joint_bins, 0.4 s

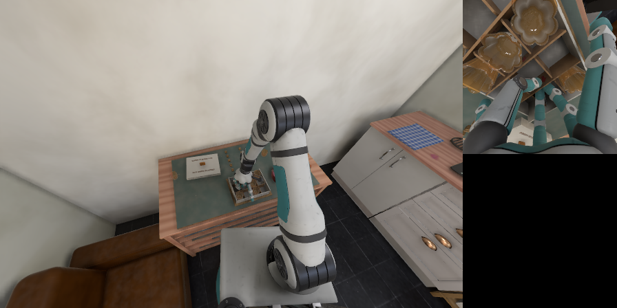R joints -11 41 119 17 26 -108, 464 113 52, -11 11 -99, -23 96 13, 6, tips 0 -8 145, 104 -33 137, 8 10 149, -8 10 148, -103 -33 136. Torso joints 838. Base. Camera 20 185 899, 64 -2 -77, -3 -100 0

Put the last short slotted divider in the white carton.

124 110 140 96 120 157 46 128 118 129 134 126 123 131 133 127 124 134 127 121 126 124 128 128 128 128
